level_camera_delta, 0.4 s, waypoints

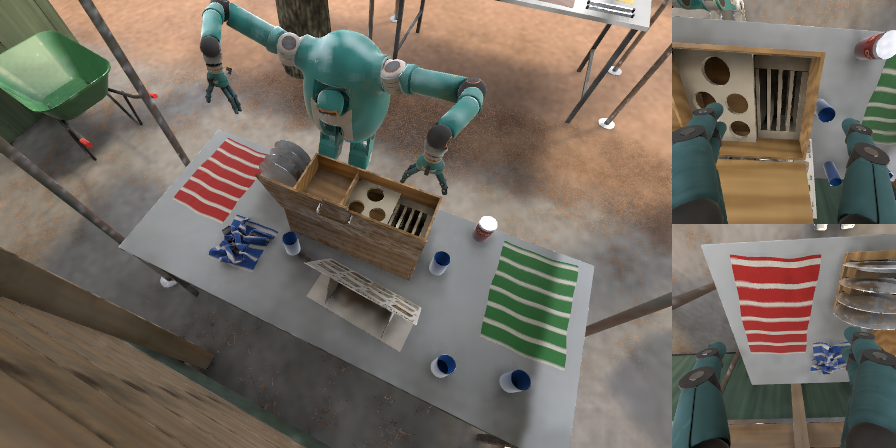R -509 1018 1160, -9 98 -17, 90 0 -43, 126, tips 0 -75 146, 12 74 147, -12 74 147. L 275 1011 724, 0 100 -1, 91 0 -42, 126, tips 0 75 145, 12 -74 147, -12 -74 147. Base. Camera 1382, -3 87 49, 100 3 0

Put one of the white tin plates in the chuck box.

L491500505t500498500i500502500m500502500 B500500500
